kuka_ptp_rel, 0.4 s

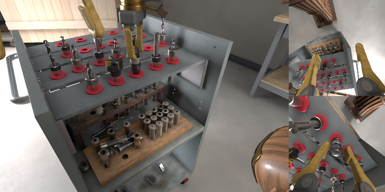R joints 109 3 70 46 -64 -89 7, 596 -59 432, -1 0 -100, -55 84 1, 42. L joints 155 32 49 102 -39 -87 48, 392 184 584, -3 0 -100, 0 100 0, 100. Torso joints 378. Camera 152 210 654, 65 -44 -62, -57 -82 -2

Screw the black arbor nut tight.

R: PTP_REL {A1 -1.16, A2 0.56, A3 3.45, A4 0.55, A5 -3.43, A6 -1.07, A7 -50.46}
L: PTP_REL {A1 0.00, A2 -0.08, A3 0.05, A4 -0.23, A5 0.07, A6 -0.17, A7 -0.08}
SET_torso({t1 -1.1})
